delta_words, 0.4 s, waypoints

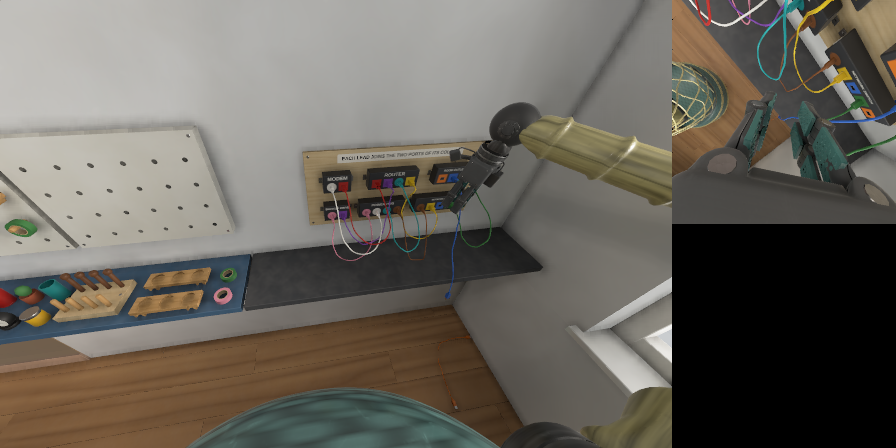R 350 376 544, -14 98 16, 73 -1 69, 32. Base. Camera 1432, 0 65 76, 100 0 0

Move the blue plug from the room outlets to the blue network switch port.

R right 52 up 15 away 82 tipaway 2 cw 26 tipleft 1 B500500500
